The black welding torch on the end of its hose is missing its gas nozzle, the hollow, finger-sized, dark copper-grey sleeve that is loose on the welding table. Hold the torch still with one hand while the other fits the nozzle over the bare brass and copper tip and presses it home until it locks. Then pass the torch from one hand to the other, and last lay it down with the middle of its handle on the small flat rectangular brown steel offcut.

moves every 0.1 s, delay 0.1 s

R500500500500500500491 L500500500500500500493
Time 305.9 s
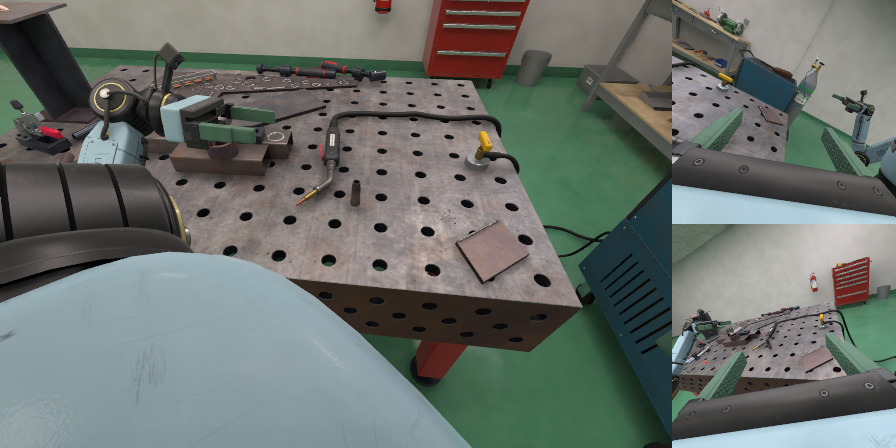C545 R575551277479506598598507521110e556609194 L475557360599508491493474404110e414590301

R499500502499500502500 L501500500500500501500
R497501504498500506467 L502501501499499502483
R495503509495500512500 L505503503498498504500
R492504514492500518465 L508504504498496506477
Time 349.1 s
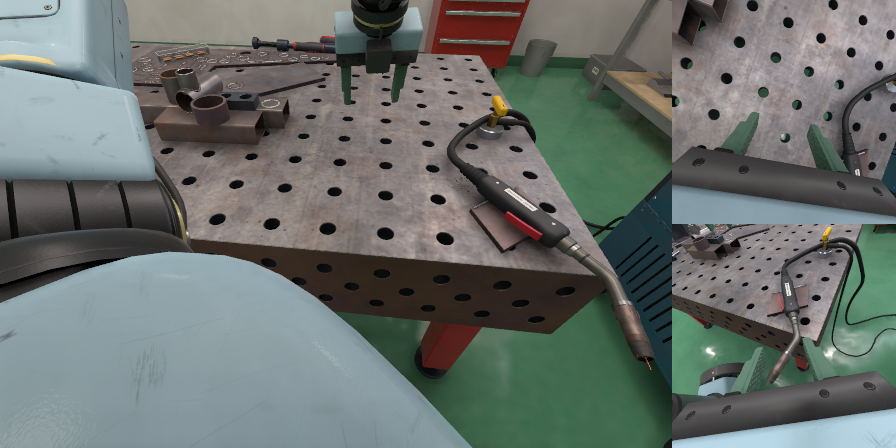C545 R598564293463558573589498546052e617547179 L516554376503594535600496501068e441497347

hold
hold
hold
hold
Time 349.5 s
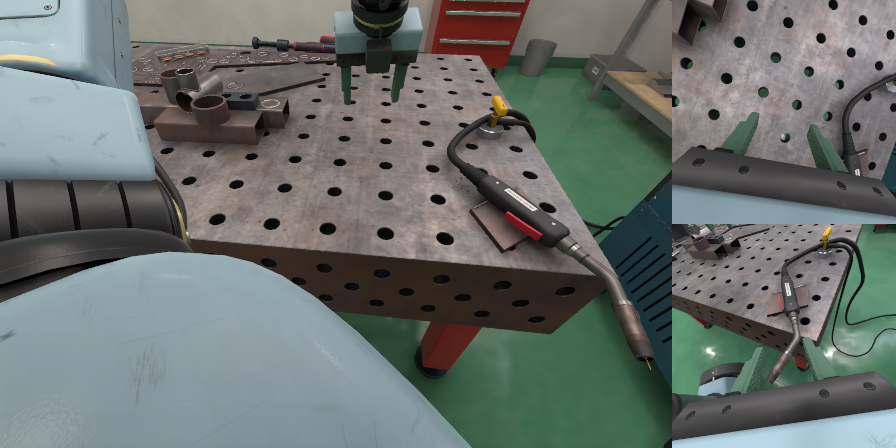C545 R598564293463558573589498546052e617547179 L516554376503594535600496501068e441497347

hold
hold
hold
hold
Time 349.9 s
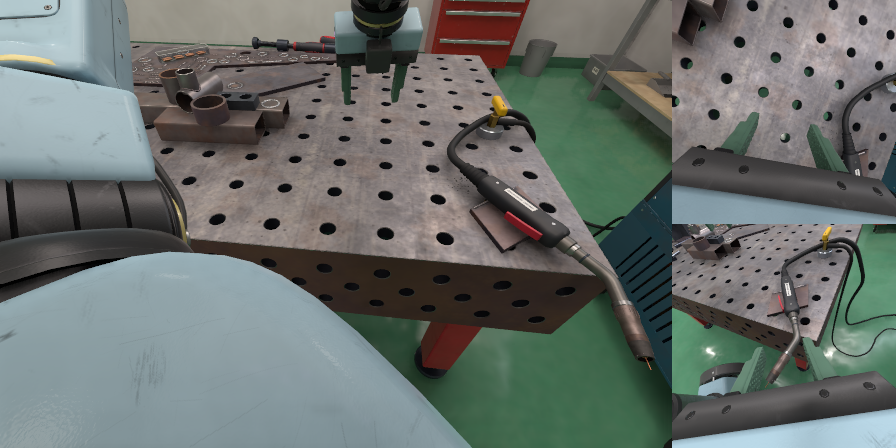C545 R598564293463558573589498546052e617547179 L516554376503594535600496501068e441497347

hold
hold
hold
hold
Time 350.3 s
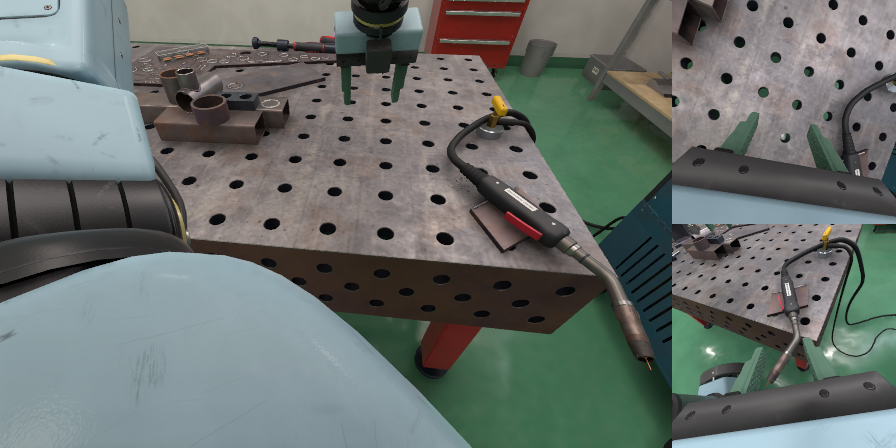C545 R598564293463558573589498546052e617547179 L516554376503594535600496501068e441497347

done
